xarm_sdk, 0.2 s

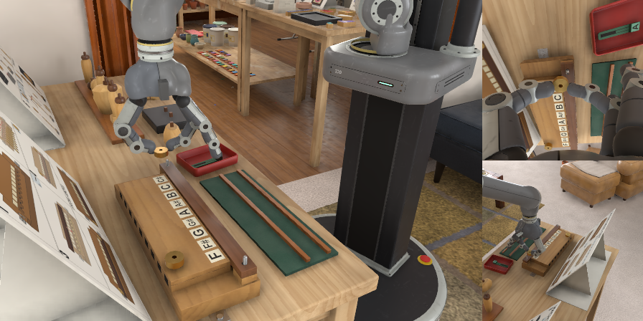R 664 -95 96, 1 0 -100, -90 44 -1, 19, tips 0 -25 158, 30 100 175, 0 17 160, -30 96 175. Camera 1088 528 476, -63 -62 -48, -71 71 1
arm.set_servo_cartesian([664.3, -95.4, 96.4, -179.4, 0.0, -115.9])
arm.set_gripper_position(104)
arm.move_thumb(0.0, -24.9, 157.9)
arm.move_index(30.3, 99.7, 174.7)
arm.move_middle(0.0, 17.1, 160.1)
arm.move_ring(-30.3, 96.1, 175.5)

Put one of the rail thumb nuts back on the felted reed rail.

arm.set_servo_cartesian([649.9, -97.6, 89.4, -179.8, -0.1, -115.9])
arm.set_gripper_position(21)
arm.move_thumb(0.0, -19.2, 155.6)
arm.move_index(30.3, 99.3, 174.9)
arm.move_middle(0.0, 7.8, 155.6)
arm.move_ring(-30.3, 94.7, 176.1)
